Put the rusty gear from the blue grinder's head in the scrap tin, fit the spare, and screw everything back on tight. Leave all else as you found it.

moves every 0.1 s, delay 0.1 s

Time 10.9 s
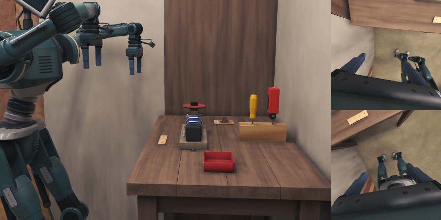C510 R427530650500600499478499403110e420485576 L461547754500600500478499403110e395499788

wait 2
L501501498499500500500
L504502494497501499500
L506504490495501498500
L508505487494502497500e506515502
L510506482492502496500e508521502
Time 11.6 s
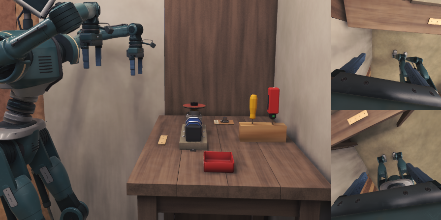C510 R427530650500600499478499403110e420485576 L463548751501600495476495403110e396501788

L513507478490503496500
L514507475489503495500
L516507471487503495500
L517507466486503495500e517536498
L519507463484504496500e521538494
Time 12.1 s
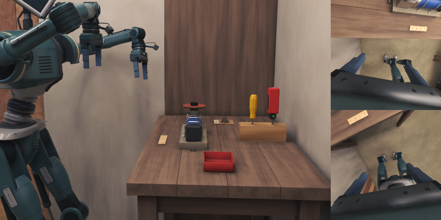C510 R427530650500600499478499403110e420485576 L470551738509596475470478407110e401513789

L519506460483505497500e522536490
L520505458483505498500e523537487
L520506454482505499500e527535482
L520507450483506500500e530535477
L519506444483508502500e534532471
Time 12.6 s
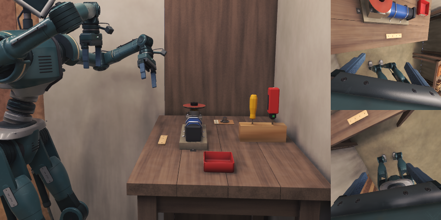C510 R427530650500600499478499403110e420485576 L480555716509584446462453421110e413533783

L517505440485511503500e537528465
L514505434487513503500e540520460
L510504428490514503500e541514455
L506502425494515503500e541506450
L502501423497517503500e541498445
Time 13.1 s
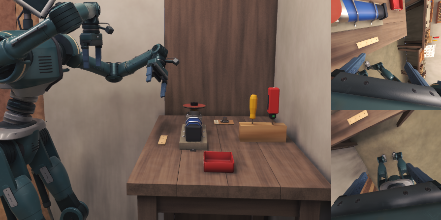C510 R427530650500600499478499403110e420485576 L488557682490569429450434444110e433546764

L497500425501518502500e539487443
L493500427504519500500e535479442
L490499433508518498500e530471441
L490500441511517495500e523466443
L491499450513516493500e517462444
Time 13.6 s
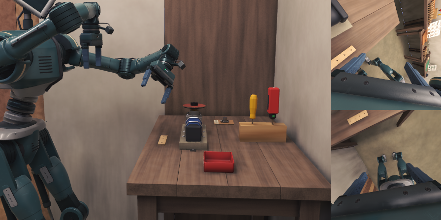C510 R427530650500600499478499403110e420485576 L485557644467574441434437458110e453538733

L495499461515513492500e510460448
L500497471516510490500e504458454
Re500500500 L504494479515508488500e500460459
L507492486515507488500e495464463
L510489491514505488500e492466468
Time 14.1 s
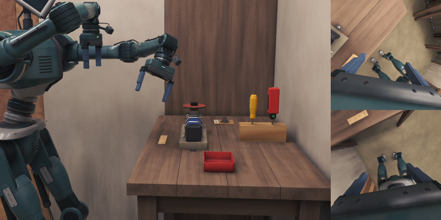C510 R427530650500600499478499403110e420485576 L484555627472591471417461460110e458517707

L512486494513503488500e490467470
L512484497512502488500e489473475
L511483499510501489500e490477479
L511483500508501490500e490480483
L509485500507500492500e490485486
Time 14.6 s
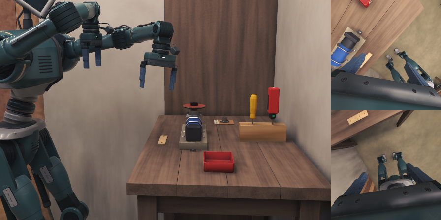C510 R427530650500600499478499403110e420485576 L490548625491599493410489459110e453502691

L507487500505500493500e493488489
L505491500503500495500e496492493
L503495500502500497500e497495496
L501498500
hold
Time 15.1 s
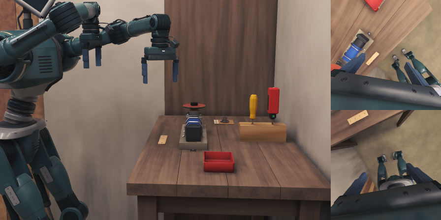C510 R427530650500600499478499403110e420485576 L493543625500600500409500458110e450496686

L500500500
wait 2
B506501506
B515504518
B527507531
B537510543
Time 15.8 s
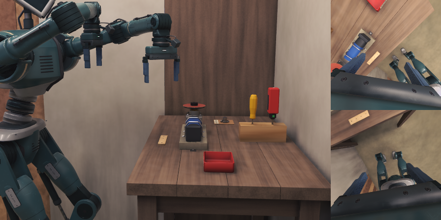C510 R429530651500600500480500402110e424485577 L496542628501600500410501457110e452496688

B547513554
B554516563
B559518570
B564520575
B566521577
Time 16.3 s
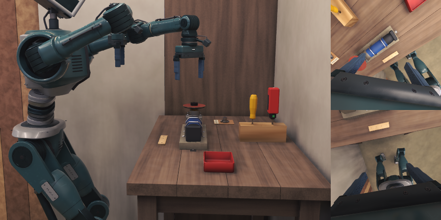C510 R455530669500600500500500400110e465485595 L526542659500600500420500439110e470496709

B566521578
B563520575
B560518571
B554516565
B548514557
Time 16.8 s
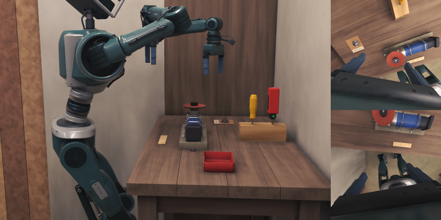C510 R485530701500600499527499404110e514485633 L555543711500600500440500420110e487496744

B539511546
B529508534
B518505522
hold
hold
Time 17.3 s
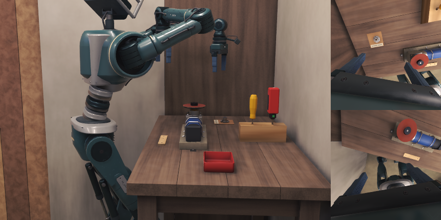C510 R496530722500600499541499409110e536485660 L564543743500600500453500412110e492496765

hold
hold
hold
hold
hold
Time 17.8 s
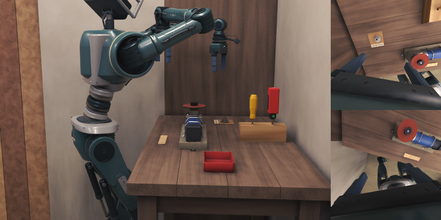C510 R496530722500600499542499409110e536485660 L564543743500600500453500412110e492496765

hold
R510501493500508500460 L498500503500499500460
R521501484500516500460 L496500506500499500460
R532504475500520500460 L497500504500499500460
R539508470500520500460 L498500501500500500461
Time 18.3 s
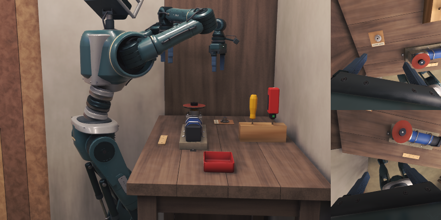C510 R502530718500600500528500404091e537485655 L563543745500600500454500411097e492496767

R542514467500521500460
R541520468500520500468e505515454
R537528472500520500500
R532536476500520500500
R525544481500520500500
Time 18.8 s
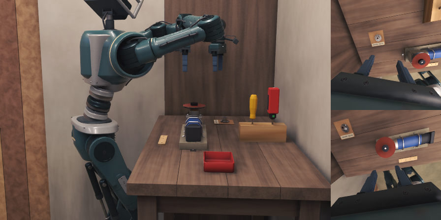C510 R522541702500600500491500400047e541493632 L562543745500600500454500411062e491496768

R517547487500520500500
R509542493500520500500
R504533497500519499500
R502518499500512499500e500502500
R500506500e500498500
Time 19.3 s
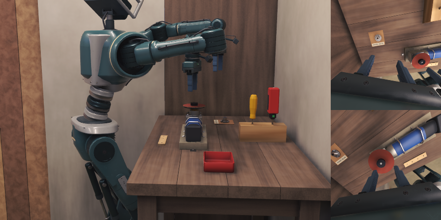C510 R529561697500600500458500409046e542504624 L563543745500600500454500411062e491496768

hold
hold
R500500500500523500500
R500500500500546501500
R500500500500556501500
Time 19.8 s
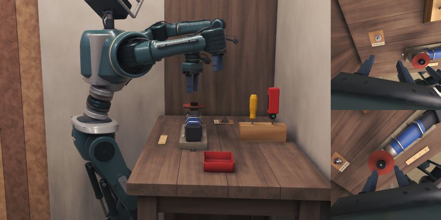C510 R529562697500600500438500421046e542503624 L563543745500600500454500411062e491495768

R501499500500557500500e498492501
R500499500500557500500
R500500500500557501500
R500500500500557501500
R500500500500558500500e499494500
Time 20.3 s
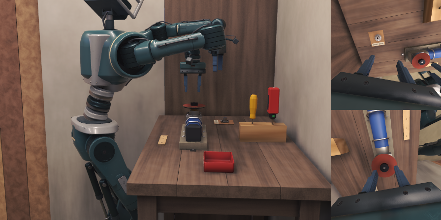C510 R529562697500600500401500512046e542501624 L562543745500600500454500411062e491496768

R500500500500557500500
R500500500500557500500
R500500500500557501500e498492501
R500501501500555501496
R502506504500543500500
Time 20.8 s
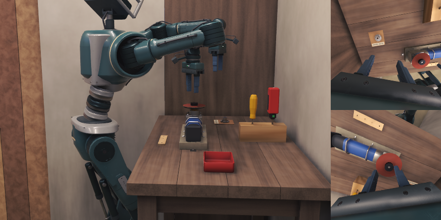C510 R529562697500600500458500591046e541498624 L563543745500600500454500411062e491495768

R504514506500529500500
R505522508500521500500
R506527508500520500500
R503524506500520500500
R502519503500519500500
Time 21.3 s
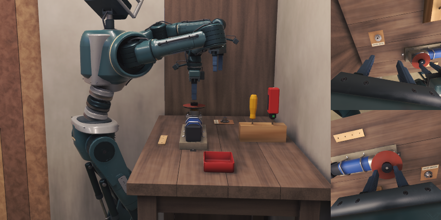C510 R531572701500600500507500600042e543500628 L563543745500600500454500411062e491495768

R501513501500519500500
R500509500500518500500e500499503
R500505500500512500500e500499501
hold
R500500500
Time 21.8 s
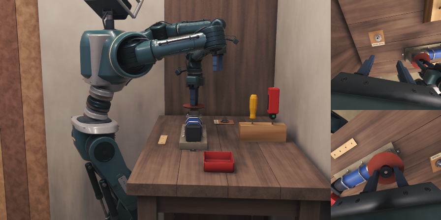C510 R531577701500600500535500594042e543502630 L562543745500600500454500411062e491496768

R500500500500500500480
hold
hold
hold
hold
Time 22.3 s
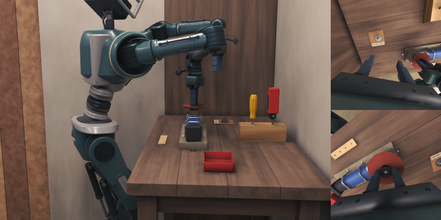C510 R531577701500600500535500594032e543502630 L563543745500600500454500411062e491495768

hold
R500500500500476500500
R500500500500453500500
R500500500500442500500e500501500
R500500500500442500500
R500500500500442500500
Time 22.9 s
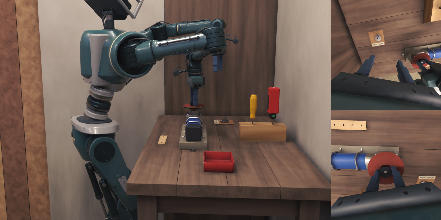C510 R531577701500600500473500596032e543503630 L563543745500600500454500411062e491496768

R500500500501442499500
R500500500501442499500e500502499
R500500500500442500500
R500500500500442500500
R500500500500442500500
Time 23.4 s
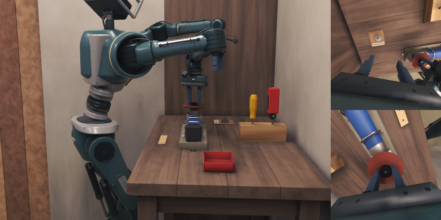C510 R531577701500600500403500525032e544504629 L562542745500600500454500411062e491496768

R500500499500442499500e500500499
R500500499500442499500
R500500499500442499500
R501500500500442499500
R501500500501441499500e500501498
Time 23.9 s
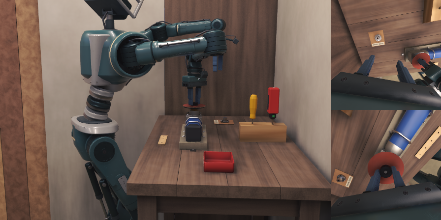C510 R531577701499600500430499429032e544506629 L563543745500600500454500411062e491495768

R501500500501442499500
R501500500501442499500
R501500500501442499500 L501500500
R501500500501442499500e500501498
R501500500501445499500
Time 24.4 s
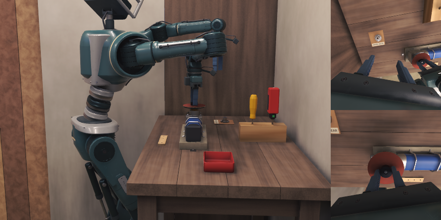C510 R531577701499600499526499404032e544508629 L563542745500600500454500411062e491495768

R501500500501464499500
hold
R501500500501498500500
hold
hold
R501500500501500500510
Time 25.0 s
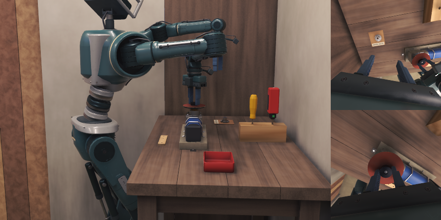C510 R531577701500600500564500423032e544508629 L563542745500600500454500411062e491496768

R501500500501500500507
hold
hold
R499500501500504500500
R499500501500524500500
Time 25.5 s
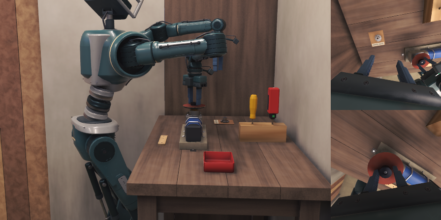C510 R531577701500600500564500423039e544508628 L563542745500600500454500411062e491495768

R500500500500545501500e499496502
R500500500500555501500
R500499500500558500500
R500500500500559500500
R500500500500559501500e500497500
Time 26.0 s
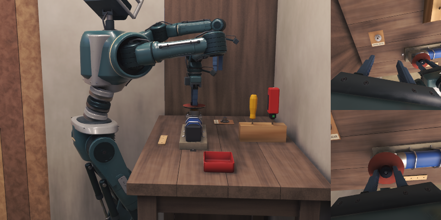C510 R531577701500600500496500400039e544507629 L563542745500600500454500411062e491496767

R500500500500558501500
R500500500500558500500
R500501500500558500500e500498500
R500500500500558501500
R500500500500558501500
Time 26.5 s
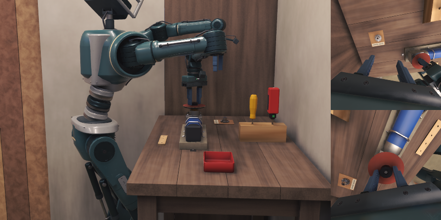C510 R531577701500600500411500454039e544506629 L563542745500600500454500411062e491495768

R500500500500559500500e499495502
R500500500500559500500
R500499500500558500500
R500500500500558501500
R500500500500558501500e499495502
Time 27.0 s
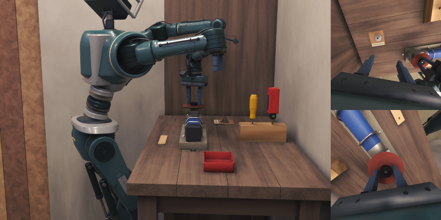C510 R531577701500600500416500554039e544504629 L563543745500600500454500411062e491496768

R500500500500558501500
R500500500500558500500
R500500500500558500500
R500500500500555500500
R500500500500535501500
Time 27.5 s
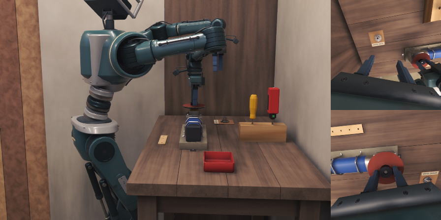C510 R531577701500600500505500600039e543503629 L563542745500600500454500411062e491496768

hold
R500500500500502500500
R500500500500500500483
hold
hold
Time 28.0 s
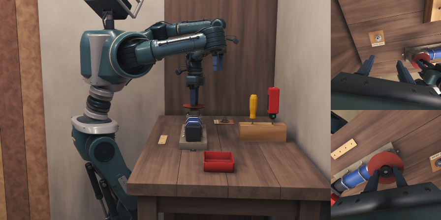C510 R531577701500600500535500594038e543503629 L563542745500600500454500411062e491496768

hold
R500500500500496500500
R500500500500477499500e500499500
R500500500500456499500
R500500500500444499500
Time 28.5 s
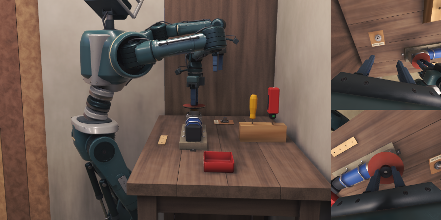C510 R531577701500600500523500597032e543503629 L563542745500600500454500411062e491496768

R500500500500442499500e500501500
R500500500500442499500
R500500500500441499500
R500500500500442499500
R500500500500442499500e500500500
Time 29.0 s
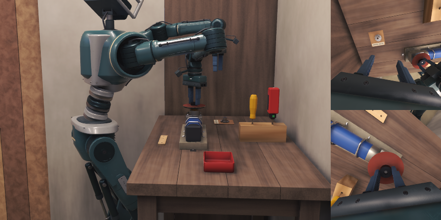C510 R531576701500600500429500570032e544504629 L563543745500600500454500411062e491496768

R500500500500442499500
R500500500500442499500
R500500500500442499500
R500500500500441499500e501501498
R500500500500442499500
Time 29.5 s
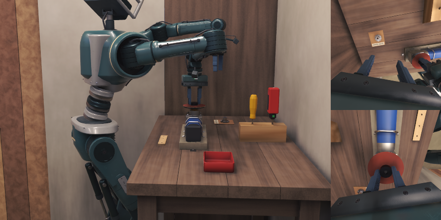C510 R531576701499600500404499473032e544506629 L563542745500600500454500411062e491496767

R500500500501441499500
R501500500501442499500
R501500500501442499500e499500500
R501500500501442499500
R501500500501442499500
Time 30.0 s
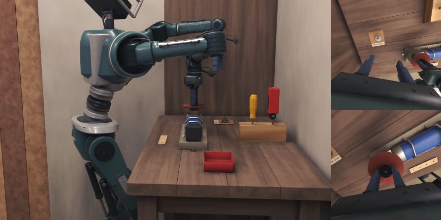C510 R531576701499600499465499406032e544507629 L563543745500600500454500411062e491496768

R501500500501442499500
R501500500501445499500e500500499
R501500500501465500500
R501500500501486500500
hold
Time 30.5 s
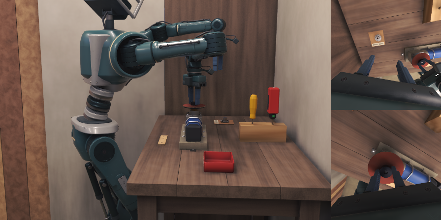C510 R531576701500600499562500421032e544507629 L563542745500600500454500411062e491496767

hold
R501500500501501500510
R501500500501501500507
hold
hold
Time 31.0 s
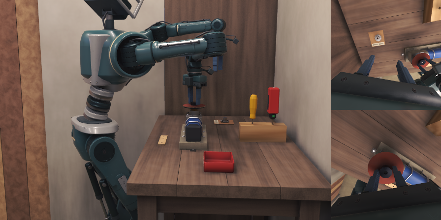C510 R531576701500600500564500423039e544507629 L563542745500600500454500411062e491496768

R499500500500504500500
R499500500500523500500
R500500500500544500500
R500500500500555501500
R500500500500558501500e500497500
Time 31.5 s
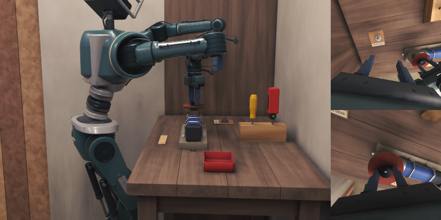C510 R531576701500600500536500407039e544507629 L563542745500600500454500411062e491496768

R500500500500559501500
R500500501500558500500
R500501500500558500500e499496502
R500500500500558500500
R500499500500559501500
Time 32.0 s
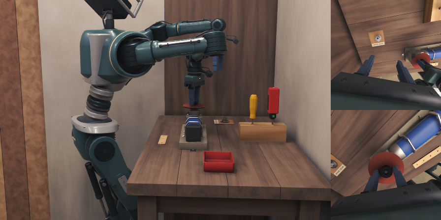C510 R531576701500600500438500421039e544506629 L563543745500600500454500411062e491495768

R500499500500558501500
R500500500500559500500
R500500500500558500500e499494501
R500500500500558500500
R500500500500558501500
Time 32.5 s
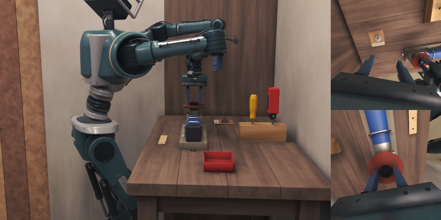C510 R531576701500600500401500515039e544505629 L563543745500600500454500411062e491496767

R499500500500558501500
R500500500500559500500
R500500500500559500500e499494502
R500500500500558501500
R500500500500558501500
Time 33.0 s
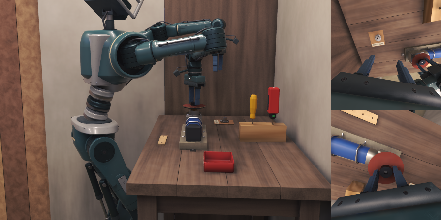C510 R531576701500600500463500593039e543503629 L563542745500600500454500411062e491496767

R500500500500555500500
R500500500500535500500
hold
R500500500500502500500
R500500500500500500483
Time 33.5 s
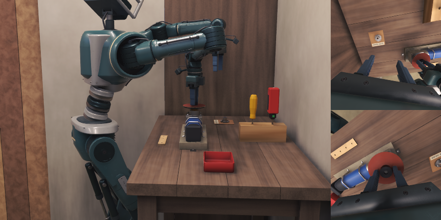C510 R531576701500600500535500594039e543502629 L563542745500600500454500411062e491496767

hold
hold
R500500500
R500500500499496500500
R500500500499477500500
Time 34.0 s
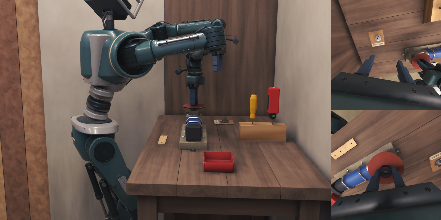C510 R531576701500600501535499594032e543502629 L563543745500600500454500411062e491496767

R500500500500456500500e500500500
R500500500500445500500
R500500500500442499500
R500500500500441499500
R500500500500441499500e500501501
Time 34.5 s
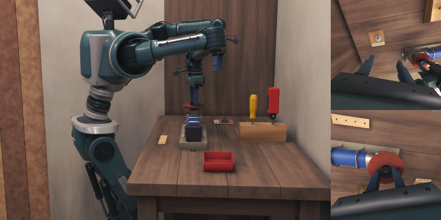C510 R531576701500600500464500593032e543503629 L563542745500600500454500411062e491496767

R500500500500442499500
R500500500500442499500
R500500500500441499500
R500500500500442499500e500500501
R500500500500442499500
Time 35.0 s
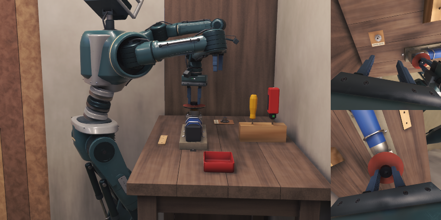C510 R531576701500600500401500514032e544505629 L563543745500600500454500411062e491496767

R500500500500442499500
R500500500500442499500
R500500500501441499500
R500500500501441499500e500501499
R500500500501442499500
